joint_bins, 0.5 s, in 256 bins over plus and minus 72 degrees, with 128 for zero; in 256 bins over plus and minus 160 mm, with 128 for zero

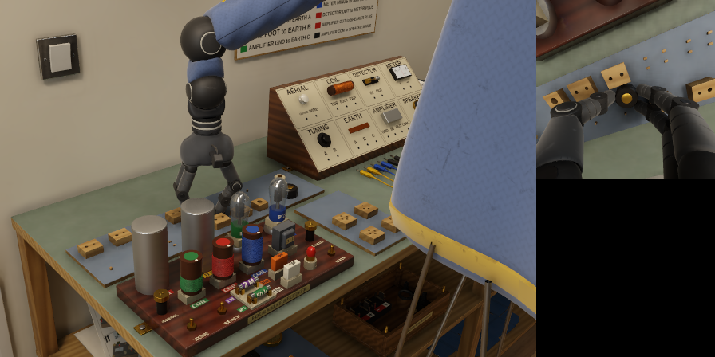R joints 84 19 -114 91 -65 -6 97, 736 -25 35, -1 0 -100, 42 91 0, 31, tips 0 -28 177, 15 27 179, -15 25 179. Torso joints 866. Base. Camera -166 665 670, 65 -62 -44, -68 -73 4

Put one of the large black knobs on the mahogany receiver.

128 128 128 128 128 128 128 20 128 156 113 128 106 118 128 106 118 128 128 128 128
